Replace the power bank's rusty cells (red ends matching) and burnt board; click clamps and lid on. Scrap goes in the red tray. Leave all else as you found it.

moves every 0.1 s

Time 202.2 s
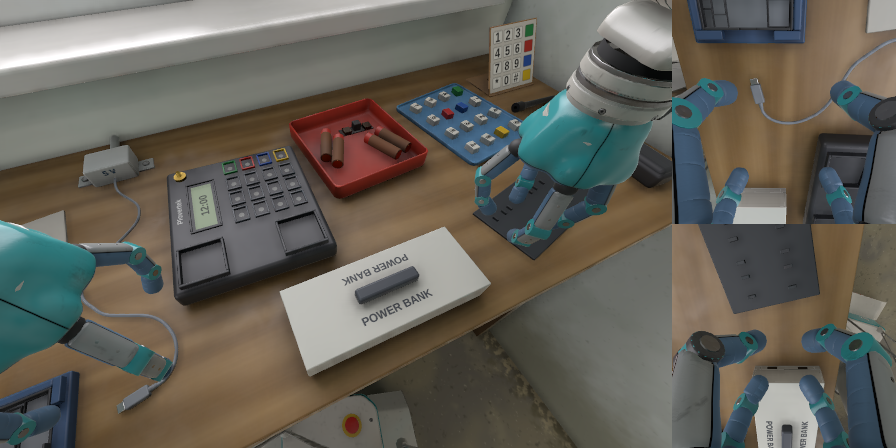C553 R549558300500600500463500407040t500473623i527500623m500527623r473500623e612472297 L454558267499600499407499536091t500552623i552500623m500448623r448500623e383506261 E493553

R512499505
hold
hold
hold
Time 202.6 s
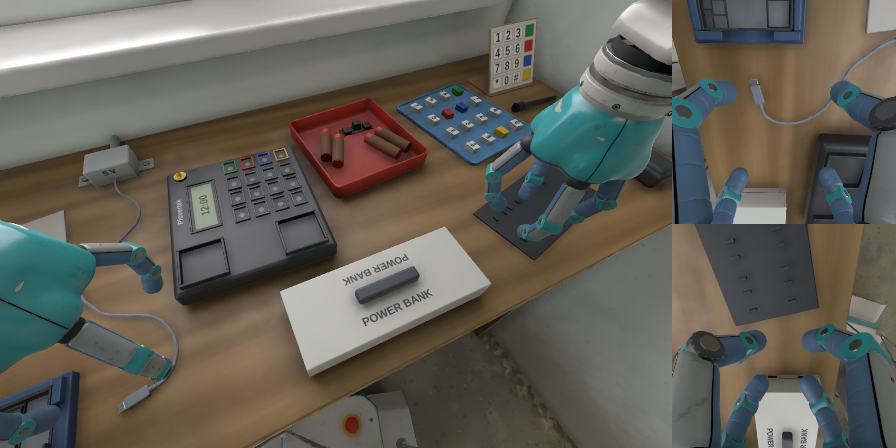C554 R551558301500600500463500407040t500473623i527500623m500527623r473500623e615471296 L454558267499600499407499536091t500552623i552500623m500448623r448500623e383506261 E493553

hold
hold
hold
hold
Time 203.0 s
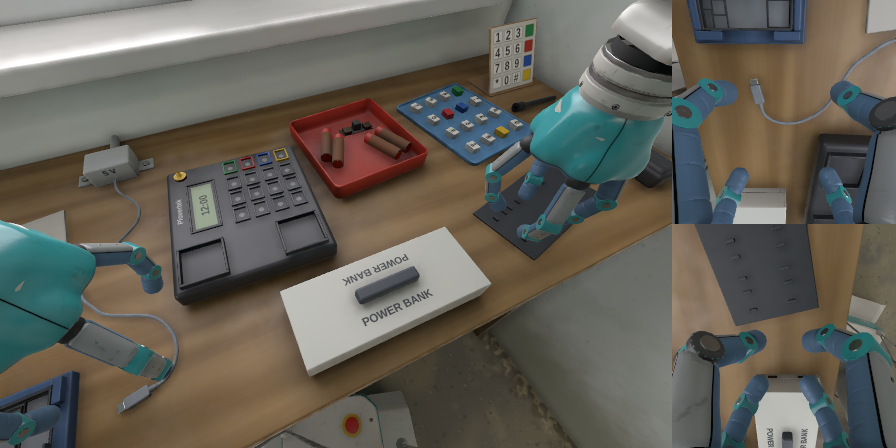C554 R551558301500600500463500407040t500473623i527500623m500527623r473500623e615471296 L454558267499600499407499536091t500552623i552500623m500448623r448500623e383506261 E493553

hold
hold
hold
hold
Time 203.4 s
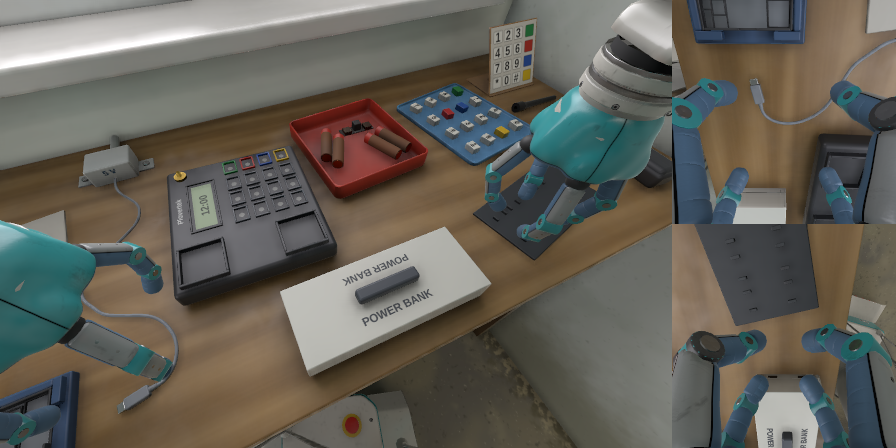C554 R551558301500600500463500407040t500473623i527500623m500527623r473500623e615471296 L454558267499600499407499536091t500552623i552500623m500448623r448500623e383506261 E493553

done
